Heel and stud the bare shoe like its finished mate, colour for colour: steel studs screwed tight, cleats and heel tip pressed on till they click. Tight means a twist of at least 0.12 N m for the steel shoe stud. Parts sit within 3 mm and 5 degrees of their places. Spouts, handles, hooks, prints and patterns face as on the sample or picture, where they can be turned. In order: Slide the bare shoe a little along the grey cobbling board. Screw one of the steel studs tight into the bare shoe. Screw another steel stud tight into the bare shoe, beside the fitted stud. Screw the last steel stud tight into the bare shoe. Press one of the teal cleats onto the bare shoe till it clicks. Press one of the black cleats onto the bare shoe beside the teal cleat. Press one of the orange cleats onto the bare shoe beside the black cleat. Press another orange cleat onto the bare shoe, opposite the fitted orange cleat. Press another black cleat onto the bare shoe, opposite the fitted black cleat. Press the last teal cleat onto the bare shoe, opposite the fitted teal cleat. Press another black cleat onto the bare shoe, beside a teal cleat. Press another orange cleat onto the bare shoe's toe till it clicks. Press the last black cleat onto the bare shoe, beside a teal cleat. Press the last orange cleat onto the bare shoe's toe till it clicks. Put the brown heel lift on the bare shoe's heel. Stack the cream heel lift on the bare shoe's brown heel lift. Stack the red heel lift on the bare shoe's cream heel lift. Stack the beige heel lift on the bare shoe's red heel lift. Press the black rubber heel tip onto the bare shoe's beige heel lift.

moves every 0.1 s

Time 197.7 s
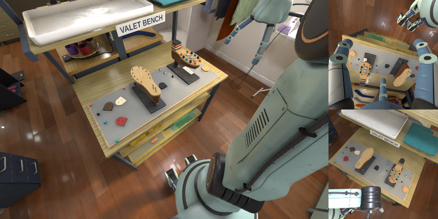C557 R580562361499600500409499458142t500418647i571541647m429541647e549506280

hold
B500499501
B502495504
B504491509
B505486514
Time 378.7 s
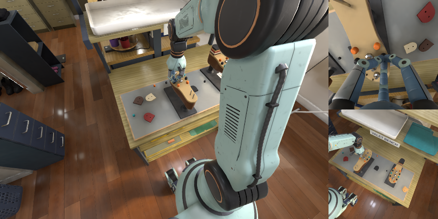C557 R514615375500600501405500532000t500495647i507505647m493506648e534515299

R488489494t500487500i509504499m491503499
R474495486t500481499i517509500m484508499
R462510479t500481500i516509501m484509500
R454523476t500488500
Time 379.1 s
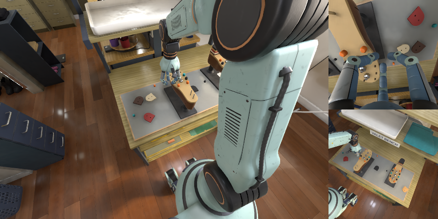C557 R504615369501600500405501532029t500477646i520511647m481511646e532514296

R452529476
R451531475
R452532475
R453532475
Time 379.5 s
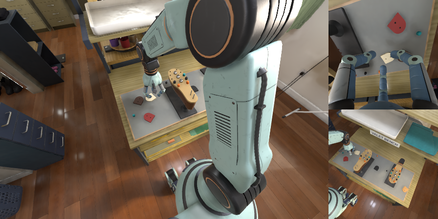C557 R483628357501600500405501532039t500472647i524514647m476514646e523517298

R452534476
R453534476
R454534476
R460530479
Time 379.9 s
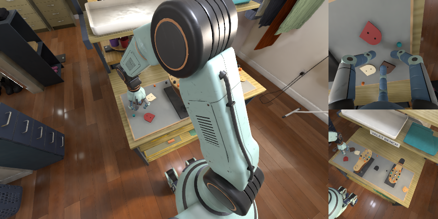C557 R463643347501600500405501532039t500472647i524514647m476514646e510525301

R469525484
R481519491
R491514495
R496508498500499501500
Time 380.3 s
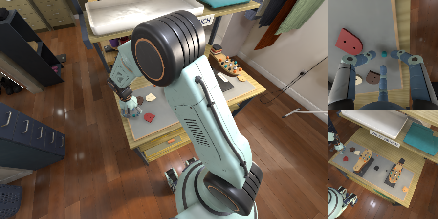C557 R453652342501600500405501532039t500472647i524514647m476514646e502530302

hold
R500500500500500501500
hold
hold
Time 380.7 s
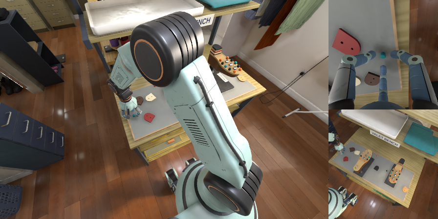C557 R453653341500600500405500532039t500472647i524514647m476514646e502530302

hold
hold
R500506501t500505500i495497500m504498500
R500512502
R500513502t500505500i495497500m504498500
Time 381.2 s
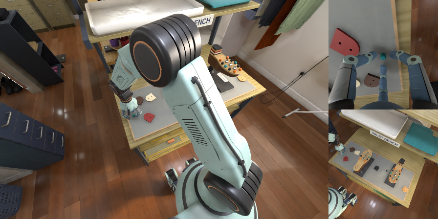C557 R453656342500600499405500532033t500476647i521512647m479512646e501532304

R500509500t500505500i495497500m504498500
Rt500505500i495497500m504498500
R500501500t500505500i495497500m504498500
Rt500505500i495497499m504497500
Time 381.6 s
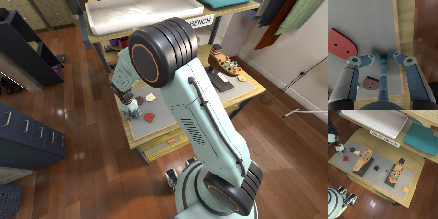C557 R453658342500600500405500532021t500482647i516509647m483510647e500533304

Rt500505500i495497499m504497500
Rt500505500i495497500m504497500
Rt500505500i496497500m504498500
Rt500502499i498499499m502499499
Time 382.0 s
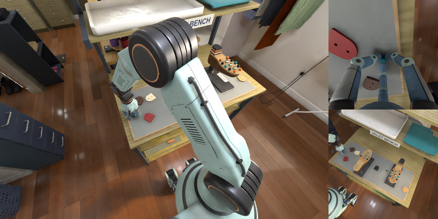C557 R453658342500600500405500532013t500486647i512507648m486508647e500533304

Rt500505497i494496496m506497496
Rt500508495i490494493m510494494
Ri488493493m511493494
R500499500t500505498i492496496m507496497
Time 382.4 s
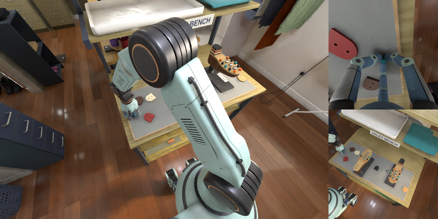C557 R453658342500600500405500532011t500487646i511506646m487507646e500533304

R501493501500499500500i493496496
R504485503500498500500
R511478507500496500500t500506497m507496496
R518473512500495500500
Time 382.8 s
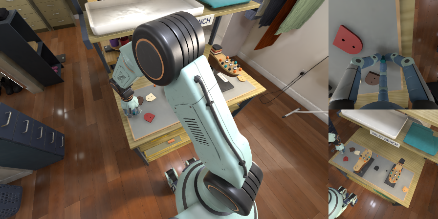C557 R455652344500600500404500528011t500487647i511506646m487507646e504530303

R528469520500495500500
R536466525500495499500
R540465528500495499500
R541465529500495499500t500506497i491496495m508495496
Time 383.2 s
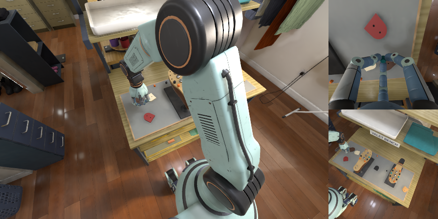C557 R469637354500600500402500521011t500487646i511506646m487508646e515522301

R541467529500495499500t500507497i490495495m509494496
R542467529500495499500t500508496i489494494m510494495
R542467530500495499500
R543469530500495499500
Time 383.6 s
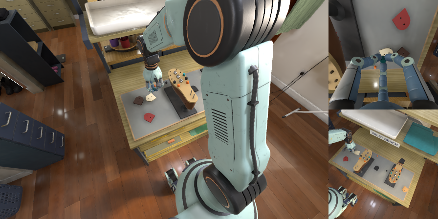C557 R488623367500600499401500513011t500487646i511506646m487507646e525518301

R542473528500495500500
R540477526500495500500
R536484522500495499500
R530493517501495499500t500507497i491495495m509494495
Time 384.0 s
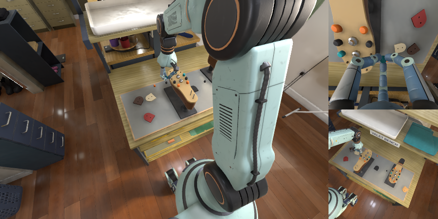C557 R505613378499600499400499505011t500487646i511506646m487507646e531518302

R519501511501496499500t500506497i492496496m508495496
R510506506500498499500t500505497i493496496m507496496
R504506502
hold
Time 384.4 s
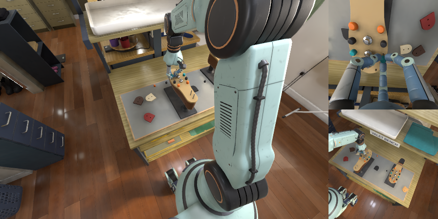C557 R511614381500600499400500501011t500487646i511506646m487507646e533518304

Rt500506498
hold
hold
hold
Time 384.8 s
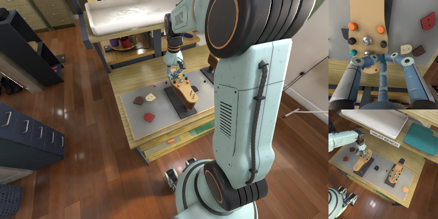C557 R511614381500600500400500502011t500487646i511506646m487507646e533518304

hold
R500503499
R500507499
R500507500
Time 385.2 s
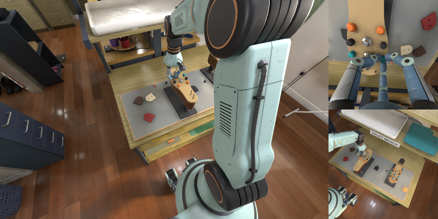C557 R511616381500600500400500502011t500487646i511506646m487507646e533519305

R500506500
R500505500
R500504500
R500503500
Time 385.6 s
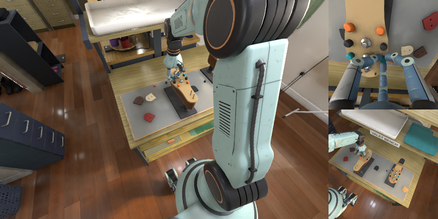C557 R511618381500600500400500502011t500487646i511506646m487507646e532519305

hold
hold
hold
R500499500t500503499i496498499m503498499
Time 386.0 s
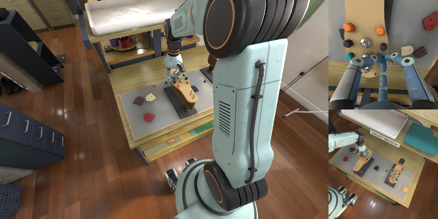C557 R511618381500600500400500502011t500487646i511506646m487507646e532519305

Rt500499500i499500500m501500500
R500499501t500498500i502501500m498501500
R500499501t500496500i503502500m497502500
R500497500i503502499
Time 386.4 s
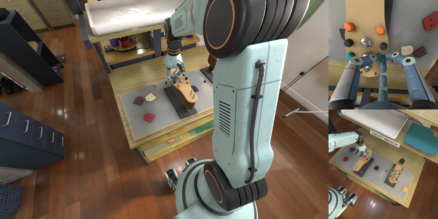C557 R511617381500600499400500502017t500483647i514508647m485509646e533519305

R500494500t500497500m499501500
R500491500i502501500
R500489500
R500492500
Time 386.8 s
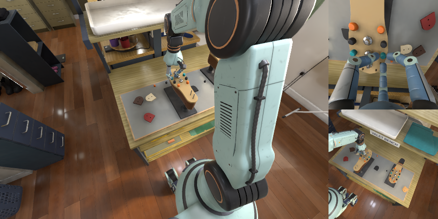C557 R511613381500600500400500502021t500481647i516509646m484509646e533518304

hold
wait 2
Rt500505500i496498500m504498500
R500501500
Rt500505500m504498500
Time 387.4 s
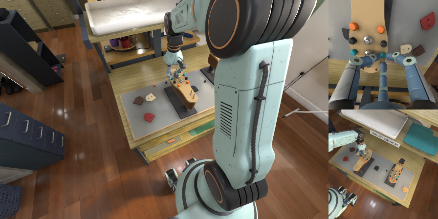C557 R511613381500600500400500502015t500485647i513508646m486508646e533518304

R499502500t500505500i496498500m504497500
Rt500505500i496498500m504497500
R500501500t500505500i496498500m504497500
R501501500t500505500i496498500m504498500
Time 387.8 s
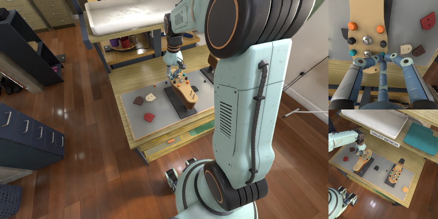C557 R511614381500600500400500502004t500491647i509506646m491505647e533518304

R500502500t500505500i496498500m504498500
R500506500i496497500m505497500
R500510500t500503499i498498499m503498499
R500512500t500509495i489493493m511493493
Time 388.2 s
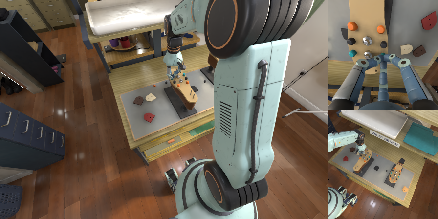C557 R511615382500600500400500502000t500494647i507505648m493505648e533519305

R500515500t500508496i492494494m509494494
Rt500507497i492494495
R499514500
hold
hold
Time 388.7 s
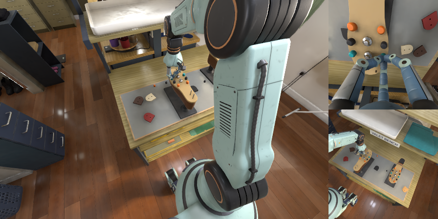C557 R511615382500600501400500502000t500495646i507505647m493506647e532519305

R503498501499501500500t500504498i494495496m506495496
R510484504499504500500t500493500i503501499m497500499
R527479509500507500500t500481500i514507500m486506500
R542484514500509500500t500479500i517509500m483509500
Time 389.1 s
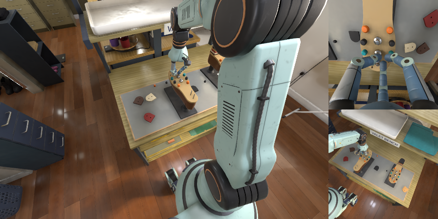C557 R519609384500600500400500509016t500483647i513508646m486508646e535518304

R550495519500509500500
R553506523500509500500
R552518524500510500500
R549528524500510500500
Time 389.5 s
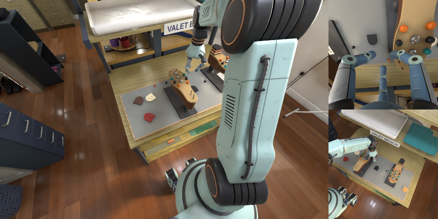C557 R542614394499600499403500523039t500472647i524514646m476514646e542522311

R542536524500509499500
R537541524500509499500
R535544523501510499500
R535545522501510500500
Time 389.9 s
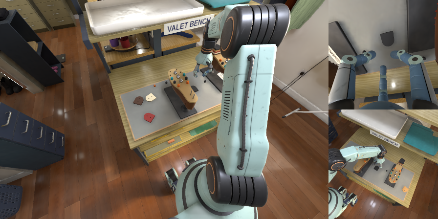C557 R559632405500600499407500537039t500472647i524514646m476514646e549533324

R536544523501510500500
R536540524501509499500
R533534521501509499500
R527527517501509500500
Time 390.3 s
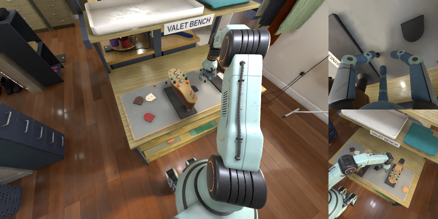C557 R573648414500600499414500550039t500472647i524514646m476514646e558549335

R518520511501507500500
R510514506500504499500
R503507503500502499500
hold
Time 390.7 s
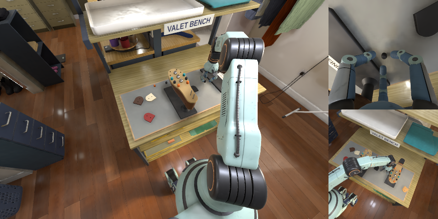C557 R577654417500600499417501555039t500472647i524514646m476514646e561557339

R500500500501500500500
hold
hold
hold
hold
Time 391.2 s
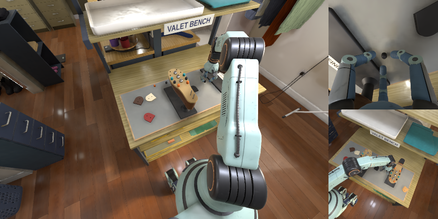C557 R577653417500600500417500555039t500472647i524514646m476514646e561556339

R499506501t500505500i496498500m504498500
R498511503
R498512502t500505500i496498500m504498500
R499508501t500505500i496498500m504498500
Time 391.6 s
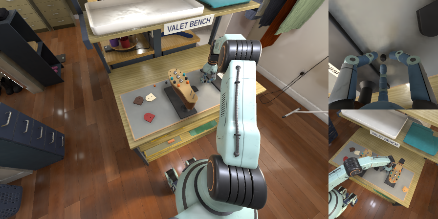C557 R577657417500600500417500555030t500477647i520512646m480512646e561558340

R500504500t500505500i496498500m504498500
Rt500505500i496498500m504498500
Rt500505500i496498500m504498500
Rt500505500i496498500m504497500
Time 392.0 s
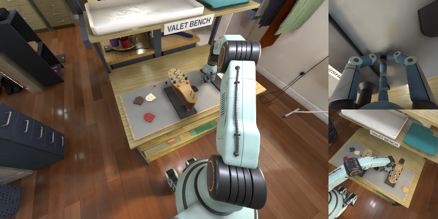C557 R577658417500600500417500555019t500484647i516509646m484509647e561559340

Rt500505500i496497500m504497500
Rt500505500i496497500m504497500
Rt500505500i496497500m505498500
Rt500502498i497498498m504498498
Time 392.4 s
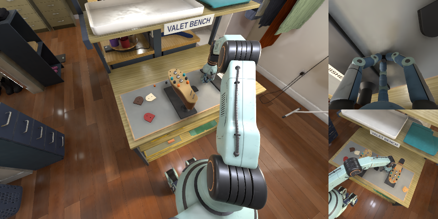C557 R577658417500600500417500555012t500488648i513508647m487508648e561559340

R500501500t500505496i493496495m507496495
Rt500508495i489494493m511493493
Rt500509496m511494494
hold
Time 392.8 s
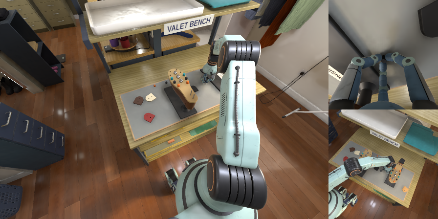C557 R577658417500600500417500555011t500488646i512507646m487507646e561559340

R499496499500499500500
R497489499500497500500
R489483496500495500500
R479478493500493500500
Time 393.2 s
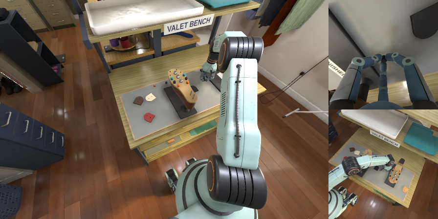C557 R573653416500600500414500550011t500488646i512507646m487507646e559556339

R470472490500492500500
R462466486499491500500
R458461485499491500500
R460455485500491500500
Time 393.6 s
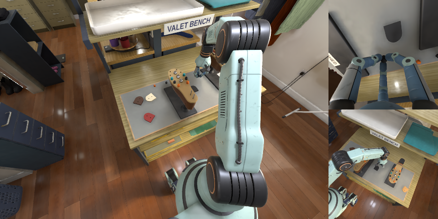C557 R557637410501600500408500538011t500488646i512507646m487507646e551542331

R460453485500491500500
R459455485499491501500
R458459484499491501500
R458464483499491500500
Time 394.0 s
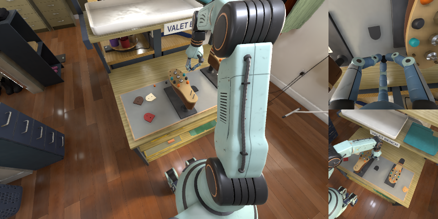C557 R539618403500600500403500525011t500488646i512507646m487507646e543530321

R461474483499491500500
R466486484499491500500
R475496488500493501500
R485504493500495501500
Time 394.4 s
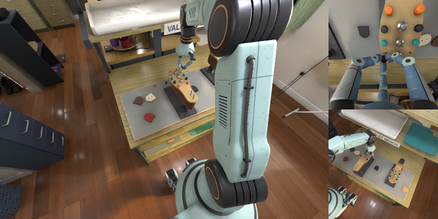C557 R526613397500600500401500513011t500488646i512507646m487507646e538525315

R494507497
R498505499
hold
hold
hold
